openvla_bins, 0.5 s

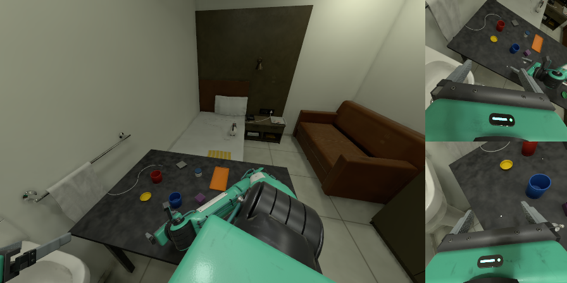R -225 360 617, -62 28 73, 61 -40 68, 110. L -410 242 334, 1 16 99, 99 -16 1, 110. Base. Camera 775, 0 -85 -53

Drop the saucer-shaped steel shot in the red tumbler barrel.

120 156 156 128 128 128 128 128 128 128 128 128 128 255 128 128 128
